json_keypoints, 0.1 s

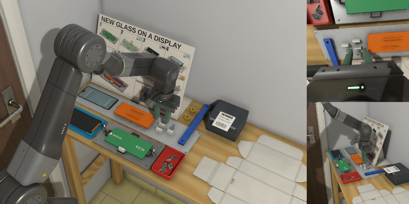R 459 -414 48, 0 1 -100, 52 86 1, 31. Camera -493 -339 1051, 72 -3 -69, -2 -100 2
{"arm": {"points": [458.8, -415.0, 168.3, 445.6, -435.4, 48.1, 471.9, -391.9, 48.6]}}

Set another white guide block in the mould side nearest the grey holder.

{"arm": {"points": [457.6, -413.4, 161.4, 444.7, -435.1, 41.4, 471.0, -391.6, 41.4]}}
